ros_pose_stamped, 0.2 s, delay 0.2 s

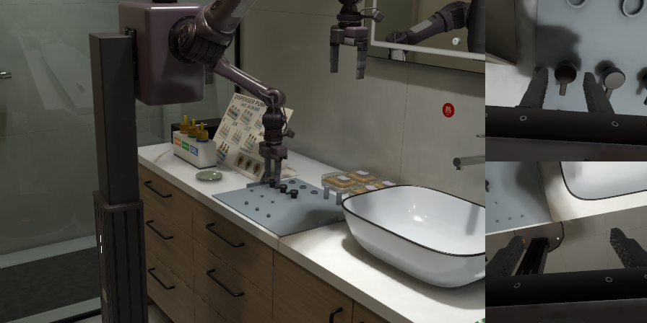R 460 -319 499, 0 0 -100, 0 -100 0, 110. L 500 161 50, 0 0 -100, 16 -99 0, 44. Base. Camera -519 -1685 746, 42 86 -29, 90 -44 0
right_pose: {position: {x: 0.4599, y: -0.3190, z: 0.4986}, orientation: {x: -1.000, y: 0.000, z: 0.001, w: 0.000}}
right_gripper: {position: 0.1100}
left_pose: {position: {x: 0.5001, y: 0.1607, z: 0.0498}, orientation: {x: -0.997, y: -0.081, z: 0.000, w: 0.001}}
left_gripper: {position: 0.0441}
base: {forward: 0.0000, left: 0.0000, turn_left: 0.000}

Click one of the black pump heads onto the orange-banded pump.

right_pose: {position: {x: 0.4601, y: -0.3190, z: 0.4985}, orientation: {x: -1.000, y: 0.000, z: 0.001, w: 0.000}}
left_pose: {position: {x: 0.5004, y: 0.1609, z: 0.0287}, orientation: {x: -0.997, y: -0.080, z: 0.000, w: 0.001}}
left_gripper: {position: 0.0201}
